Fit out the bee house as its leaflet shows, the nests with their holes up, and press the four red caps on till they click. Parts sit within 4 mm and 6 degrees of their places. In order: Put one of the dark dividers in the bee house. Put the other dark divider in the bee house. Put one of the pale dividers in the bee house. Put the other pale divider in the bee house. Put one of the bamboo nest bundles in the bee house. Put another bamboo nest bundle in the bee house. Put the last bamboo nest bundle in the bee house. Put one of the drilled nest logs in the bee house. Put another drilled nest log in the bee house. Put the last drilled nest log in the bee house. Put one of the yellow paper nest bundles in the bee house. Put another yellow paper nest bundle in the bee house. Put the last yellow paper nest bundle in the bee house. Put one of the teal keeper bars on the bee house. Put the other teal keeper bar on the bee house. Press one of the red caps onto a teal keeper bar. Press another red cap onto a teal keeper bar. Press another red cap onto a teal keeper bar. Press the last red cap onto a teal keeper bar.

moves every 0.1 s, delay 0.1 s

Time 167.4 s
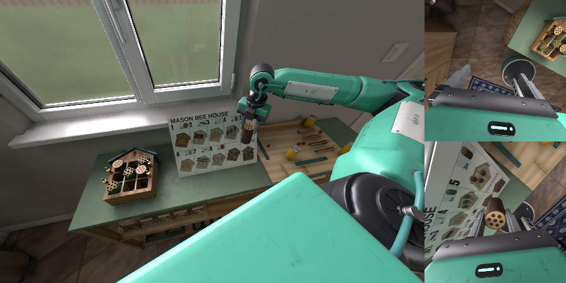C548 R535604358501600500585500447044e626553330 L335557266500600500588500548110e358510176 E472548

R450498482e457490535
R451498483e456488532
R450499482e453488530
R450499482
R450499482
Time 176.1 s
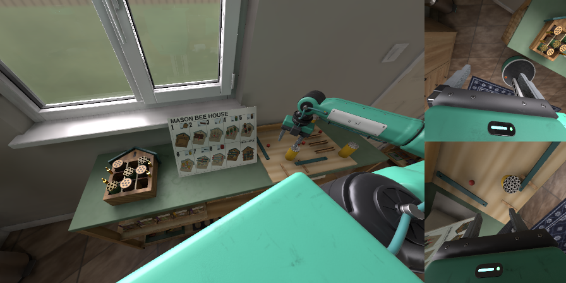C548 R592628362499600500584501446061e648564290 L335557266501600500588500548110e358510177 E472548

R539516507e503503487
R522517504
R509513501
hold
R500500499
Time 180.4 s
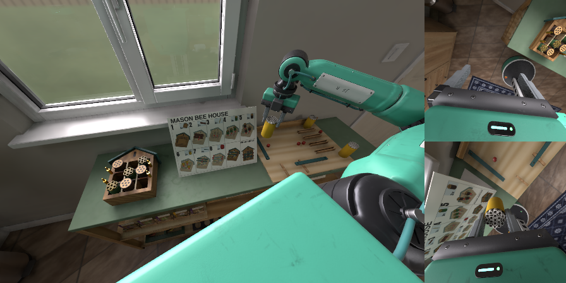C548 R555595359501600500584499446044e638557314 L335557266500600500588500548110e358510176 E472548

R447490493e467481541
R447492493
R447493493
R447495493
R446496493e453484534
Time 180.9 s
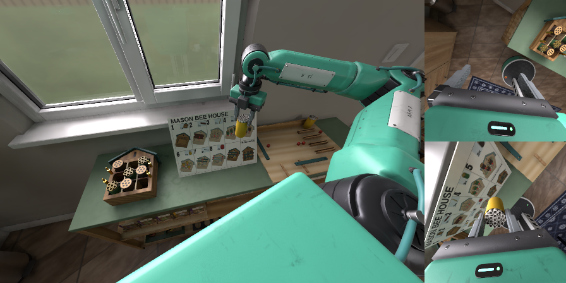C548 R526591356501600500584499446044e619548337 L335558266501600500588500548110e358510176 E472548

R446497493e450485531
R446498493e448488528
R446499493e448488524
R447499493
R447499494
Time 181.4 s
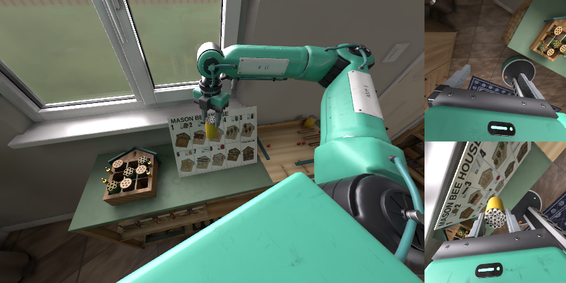C548 R495590352501600500584499446044e591540354 L335557266501600500588500548110e359510176 E472548

R447499494
R447499493
R447499493e444493506
R447499494
R448499494
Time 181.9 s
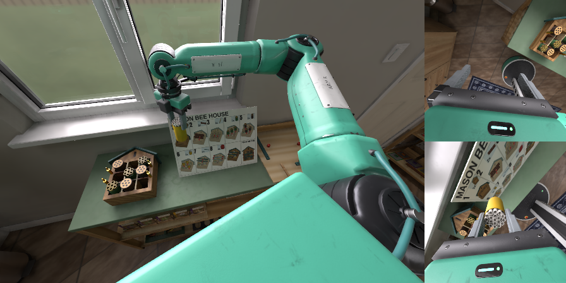C548 R465589349501600500584499446044e561536360 L335557266501600500588500548110e359510176 E472548

R447500494
R448503494
R448505494
R449508495
R450513495e450507486
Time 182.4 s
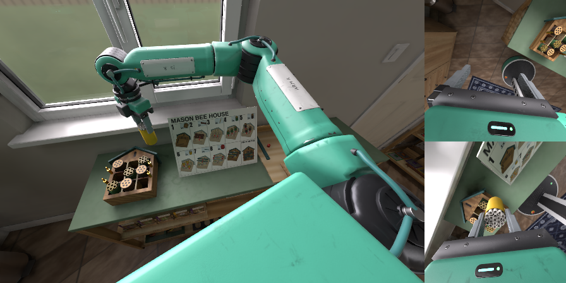C548 R435591345501600500584499446044e531536358 L335557266501600500588500548110e359510176 E472548

R453520495
R457526496
R462534497
R469541497
R479546498
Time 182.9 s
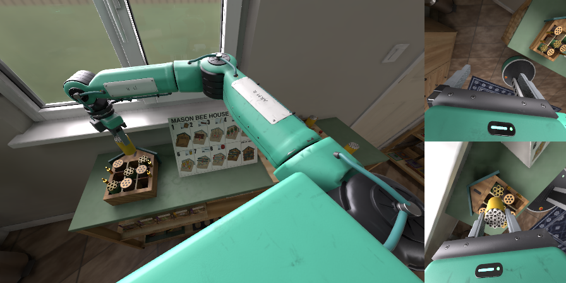C548 R410606342501600500584499446044e505544350 L336557266501600500588500548110e360510176 E472548

R488546500
R495537501
R499523501
R502511501
hold
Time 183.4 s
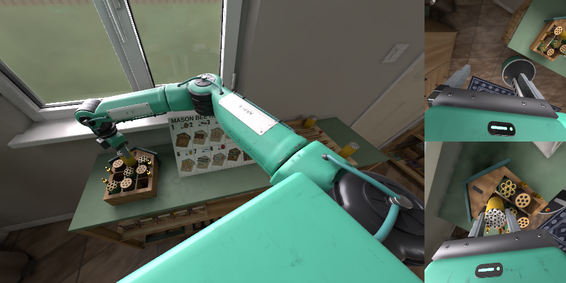C548 R405626342500600500584500446044e497556346 L336557266501600500588500548110e360510176 E472548

hold
hold
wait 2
R503498500
hold
hold
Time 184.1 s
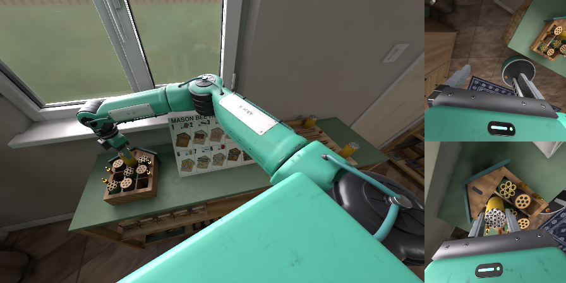C548 R405626342500600500584500446044e498556347 L336557266501600500588500548110e359510176 E472548

hold
R501504499
R501511498500499501500
R502518499
R502524500
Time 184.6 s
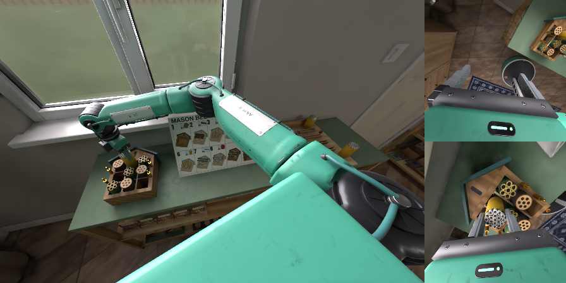C548 R405629342500600500585500447044e498558347 L336557266501600500588500548110e359510176 E472548

R502527500
R501527499
R501521499
R502513499
R502505499
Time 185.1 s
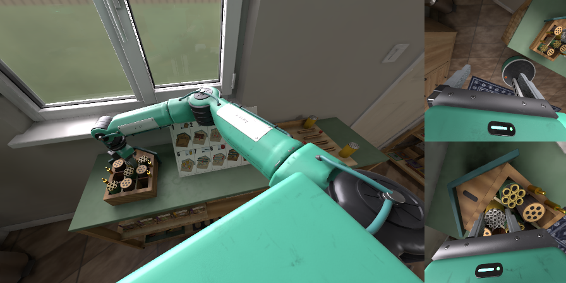C548 R405643342500600500585500447044e497566346 L336557266501600500588500548110e360510176 E472548

hold
hold
R501499500500500500510
R501499500500500500509
hold
hold
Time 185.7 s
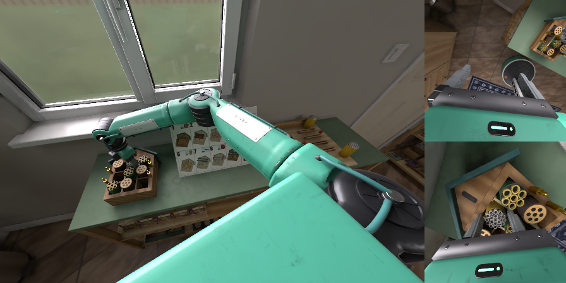C548 R405644342500600500585500447054e497567345 L336557266501600500588500548110e359510176 E472548

R502498499
R502491499
R503480500
R508466501500501500500
R514455501
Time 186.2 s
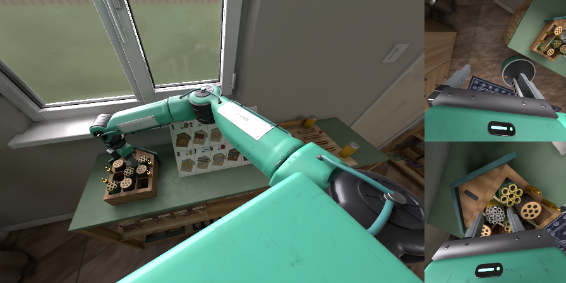C548 R406638342500600500585500447053e497564346 L336557266501600500588500548110e360510176 E472548

R522452502500501500500
R532456502500501500500
R540463503500502500500e537476517
R546470504499502500509e540477516
R550478505499502500500e544483515
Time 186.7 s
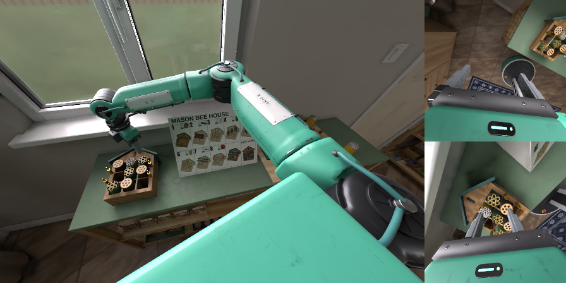C548 R422615343499600501583501445054e512550354 L336557266501600500588500548110e359510176 E472548

R554484505500502499500e548490514
R555489505500502499500
R555493505499502499500
R556496505499503499500
R557498505
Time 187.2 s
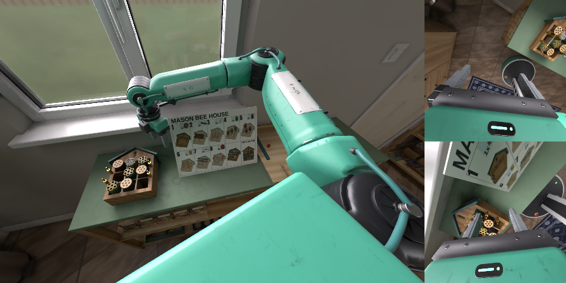C548 R450608346499600500581501441062e540543361 L335557266501600500588499548110e359510176 E472548

R556500505500502500500
R556500505500503500500e554500497
R556500505499503499500e553501494
R556500505499502499500e553501490
R556501506500502499500
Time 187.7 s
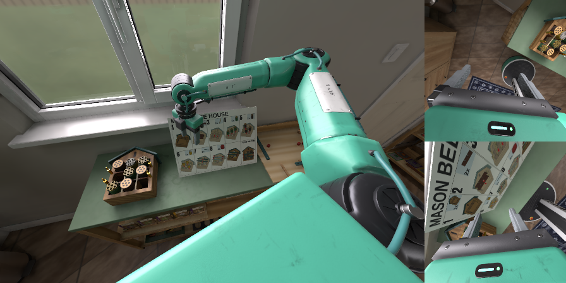C548 R480608349499600500578501438062e570544361 L335557266501600500588499548110e359510176 E472548

R556500506500502500500
R556500505500502500500
R556500505500503499500
R556500505499503499500
R556500505499502499500e551507468
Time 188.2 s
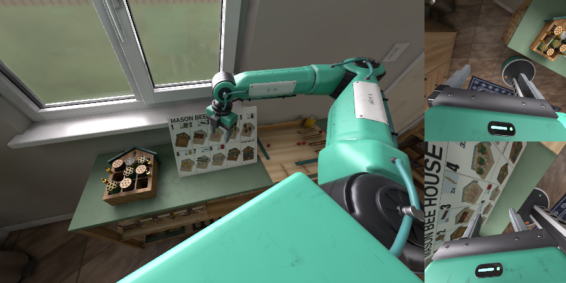C548 R510608352499600500575501434062e601547350 L335557266501600500588500548110e359510176 E472548

R556500505500502499500
R555499505500502499500
R555500505500502499500
R555500505500503500500
R555499504500503500500
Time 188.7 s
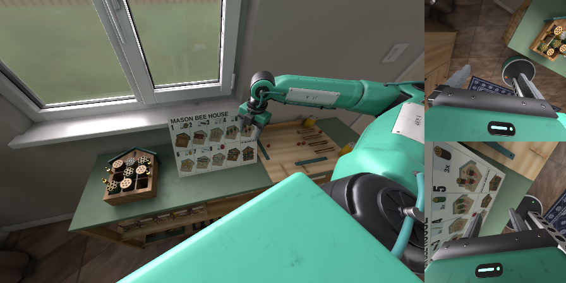C548 R541608356499600500573500431062e628553329 L335557266501600500588500548110e358510176 E472548

R555499504500502499500
R554499505500502499500
R554499505500502499500e521514458
R555500505500503499500e517514461
R554500505e514513463
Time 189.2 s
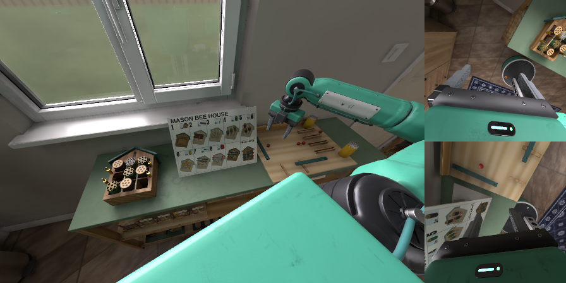C548 R571608359499600500570500428062e644561304 L335557266501600500588500548110e358510176 E472548

R554500504500502499500e511511466
R554500504500503499500e508510470
R554500505
R554500505501502500500
R554501505501503500500e504506477
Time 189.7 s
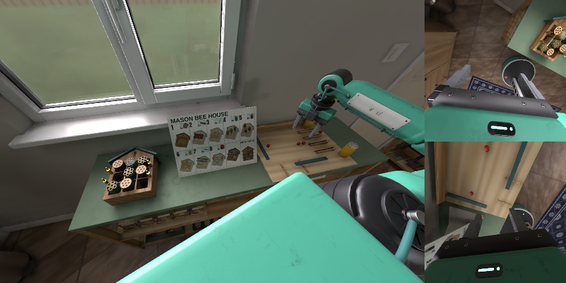C548 R601609362500600500567500425062e649567285 L335557266501600500588500548110e358510177 E472548

R554502505500503499500e503505482
R555503505500502499500e502502486
R554503505500502499500e501503490
R554504504500502499500e501500492
R554506505500502499500e501498495
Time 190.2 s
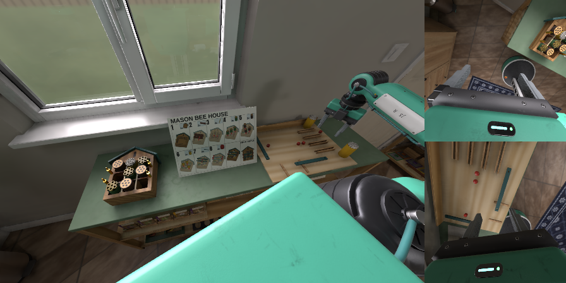C548 R631610365499600500563500422062e651570275 L335557266501600500588500548110e358510177 E472548

R553507505500502499500e500500499
R553509505501503499500e500499502
R552511505e500497506
R552514505500502499500e499498510
R549517505500502499500e498500512
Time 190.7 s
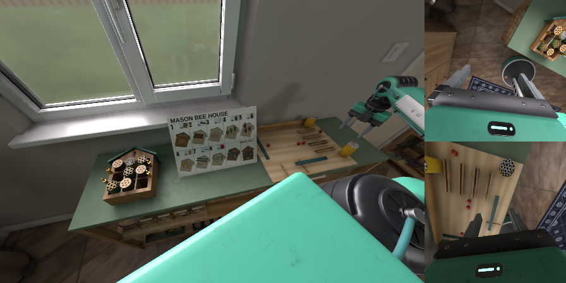C548 R661616367499600500560500420062e651569275 L335557266501600500588500548110e358510177 E472548

R547522505501502499500
R540530505501502499500
R531534504
R519529502e497504511
R509520501
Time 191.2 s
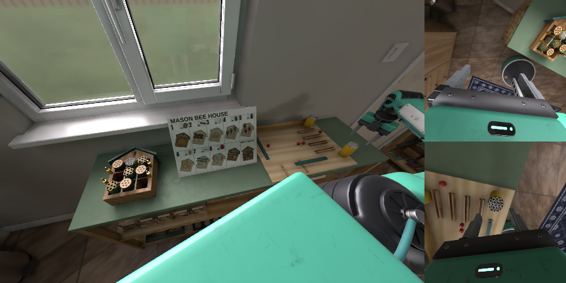C548 R683632369500600499557500418062e649568282 L335557266501600500588500548110e358510177 E472548

R502510501
hold
hold
R500498499500501500500
hold
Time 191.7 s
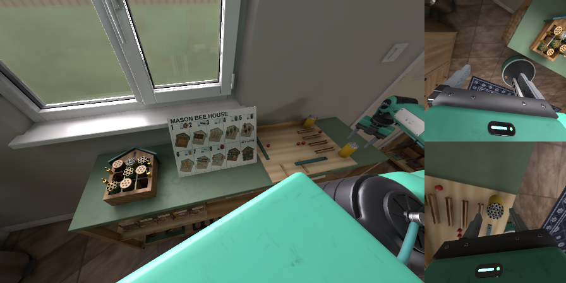C548 R684636370500600500557500418062e649569284 L335557266501600500588500548110e358510177 E472548

R499500499
R498506499
R498512499
R499517499
R499518499
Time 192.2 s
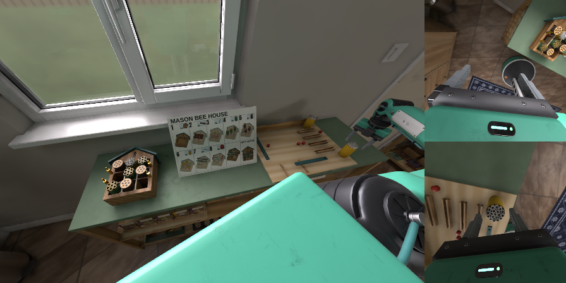C548 R683640370500600500557500418062e649569285 L335557266501600500588500548110e358510177 E472548

R499513499
R500506499
hold
hold
R500499498501500500478
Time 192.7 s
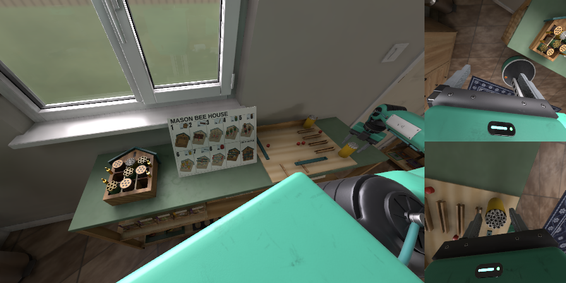C548 R683646370500600500557500418062e648570286 L335557266500600500588500548110e358510177 E472548

hold
hold
hold
R499497499
R499490499500500500495
R500480499e501501498
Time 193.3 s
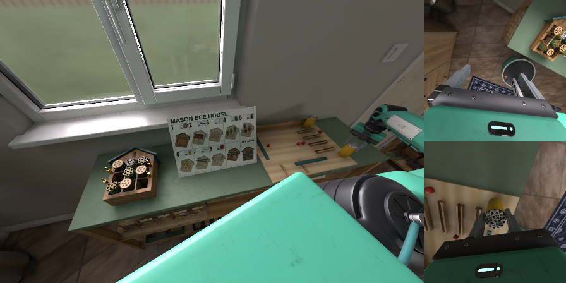C548 R683645370500600500557500418044e649570285 L335557266500600500588500548110e358510177 E472548

R500464499e501500494
R499452499e502495495
R494447498e502493495
R487447497e502494494
R474454495500499500500e503496492
